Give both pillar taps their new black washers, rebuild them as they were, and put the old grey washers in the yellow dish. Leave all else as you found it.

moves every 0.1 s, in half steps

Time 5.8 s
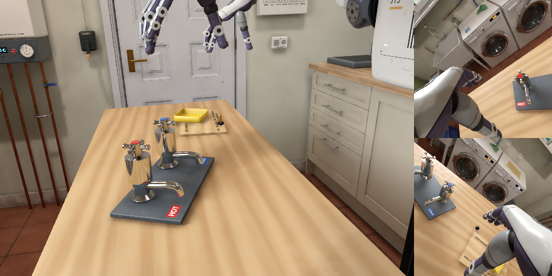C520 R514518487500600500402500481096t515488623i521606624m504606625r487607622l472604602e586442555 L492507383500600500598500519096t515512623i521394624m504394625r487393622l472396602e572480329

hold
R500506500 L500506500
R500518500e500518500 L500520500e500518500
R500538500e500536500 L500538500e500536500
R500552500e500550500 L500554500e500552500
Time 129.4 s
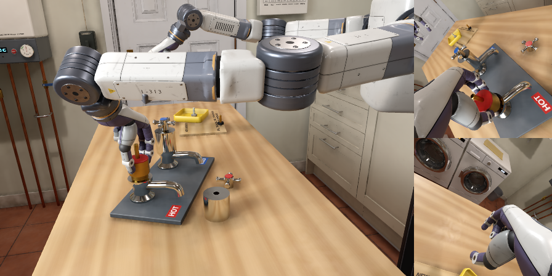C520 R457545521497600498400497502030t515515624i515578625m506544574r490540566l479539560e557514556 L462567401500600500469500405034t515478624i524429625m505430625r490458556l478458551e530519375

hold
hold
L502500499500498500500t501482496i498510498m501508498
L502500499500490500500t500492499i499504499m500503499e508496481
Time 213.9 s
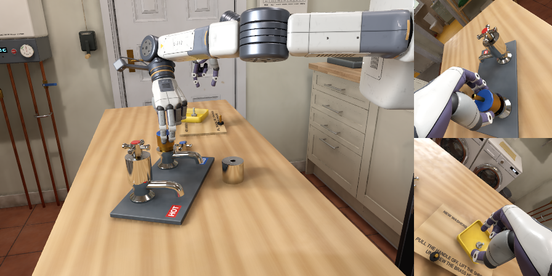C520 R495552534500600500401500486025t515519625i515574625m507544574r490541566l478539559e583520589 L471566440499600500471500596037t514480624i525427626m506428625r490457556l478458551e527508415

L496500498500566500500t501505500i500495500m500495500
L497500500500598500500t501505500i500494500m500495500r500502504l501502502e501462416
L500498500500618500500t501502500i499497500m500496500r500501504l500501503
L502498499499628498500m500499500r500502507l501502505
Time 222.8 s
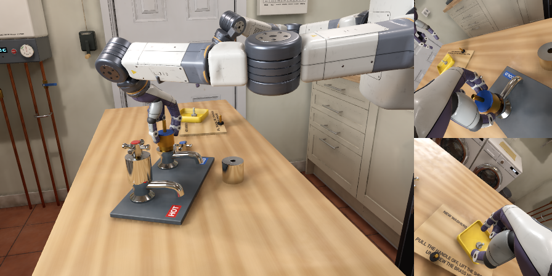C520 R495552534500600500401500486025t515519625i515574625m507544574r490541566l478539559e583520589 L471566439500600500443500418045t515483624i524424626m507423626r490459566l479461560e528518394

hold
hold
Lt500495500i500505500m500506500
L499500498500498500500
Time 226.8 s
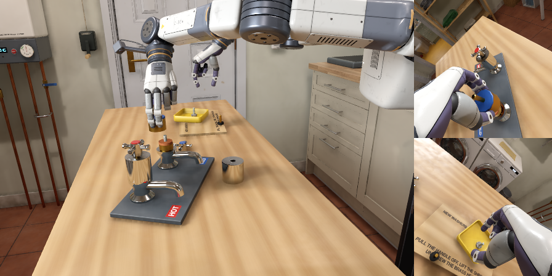C520 R495552534500600500401500486025t515519625i515574625m507544574r490541566l478539559e583519589 L465556439500600500500500600035t516479624i524429625m506429625r490457556l478459551e528498414

L430524493500608500500e498486448
L428538494500614500500
L431546495501616502500
L435552497501616502500
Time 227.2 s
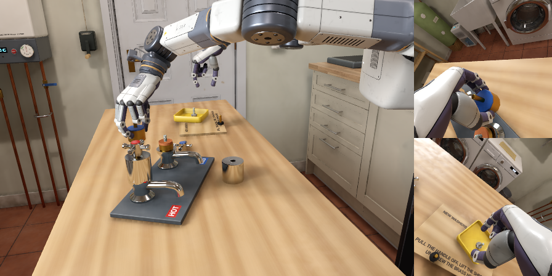C520 R495552534500600500401500486025t515519625i515574625m507544574r490541566l478539559e583519589 L451563438501600500568500574035t515479624i524429625m506429625r490457556l478459551e528497403

L440560498501616502500e504528426
L448566497501616502500e507538430
L458568497501610502500e508548438
L472564496502598503500e507552450
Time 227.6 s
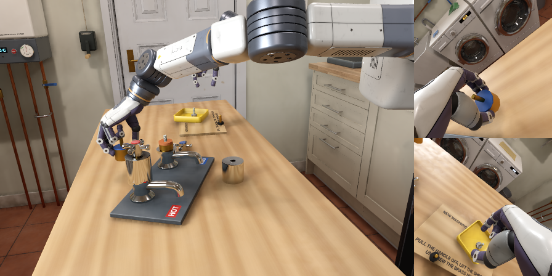C520 R495552534500600500401500486025t515519625i515574625m507544574r490541566l478539559e583519589 L442575438501600499600499508035t515479624i524429625m507429625r490457556l478459551e529504390

L483554498502576503500e506546468
L492542499504542502500
L498530501
L501516502
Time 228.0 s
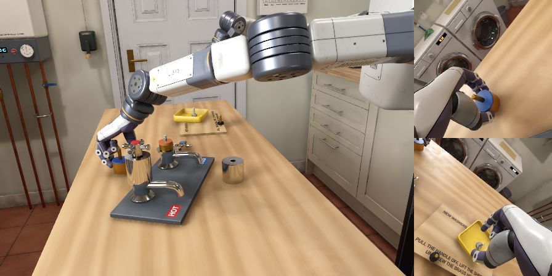C520 R495552534500600500401500486025t515519625i515574625m507544574r490541566l478539559e583519589 L441583438500600500598500482035t515479624i524429625m506429625r490457556l478459551e529511387

hold
L500500500
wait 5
L502500499
hold
Lt500480495
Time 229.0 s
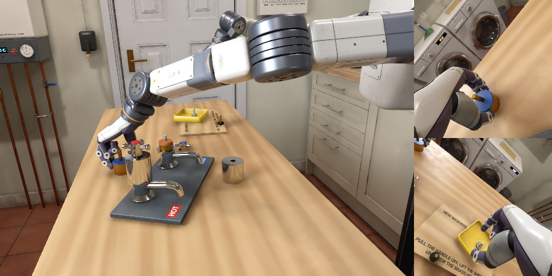C520 R495552534500600500401500486025t515519625i515574625m507544574r490541566l478539559e583519589 L441584438500600500598500482035t515479624i524429625m506429625r490457556l478459551e530512386

hold
Lt500482496i498509498m500508497
Lt501493499i499504499m500504499
L500500500500498500500t501501500i500499500m500499500
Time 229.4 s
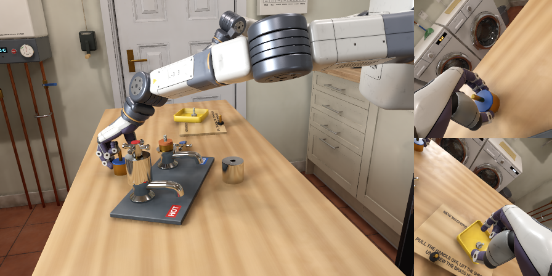C520 R495552534500600500401500486025t515519625i515574625m507544574r490541566l478539559e583519589 L441584438500600500598500482036t514479624i524428625m507429625r490457556l478459551e530512386

Lt501503500i500497500m500498500
L501498502t500504500i500495500m500495500
L500478500t500509500i500490500m500489500r500502503l500500502
L500454500500502500500t500507500i500493500m500491500r500503504l500501503
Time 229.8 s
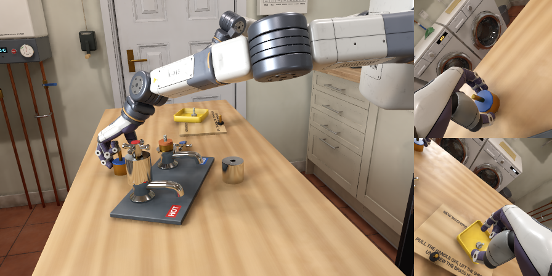C520 R495552534500600500401500486025t515519625i515574625m507544574r490541566l478539559e583519589 L441583438500600500599500483047t515485624i524422625m507423626r490458557l478459551e530511386

L500430500t500504500m500495500r500500505l501502506
L503422500r500501504
L526420501500502500500r500500502l500500503e511446472
L555426503r500500502l500500502
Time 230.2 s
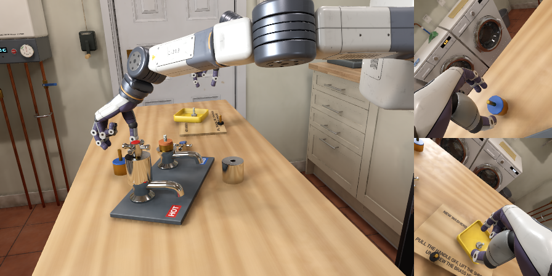C520 R495552534500600500401500486025t515519625i515574625m507544574r490541566l478539559e583519589 L442569438500600500598500482056t515489624i524418625m507418626r490459562l479460557e531504383

L595442506500504500500r500500502l500500502
L623462507499506498500r500500502
L625484506499506498500r500500502
L601498504499504498500r500500502e530478450
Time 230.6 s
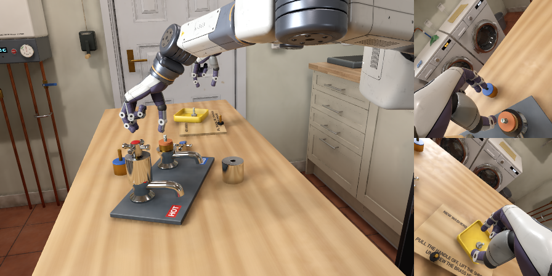C520 R495552534500600500401500486025t515519625i515574625m507544574r490541566l478539559e583519589 L463560439500600500598500479056t515489624i524418625m507418626r490459565l478460559e537495369

L561506504
hold
hold
L500502500
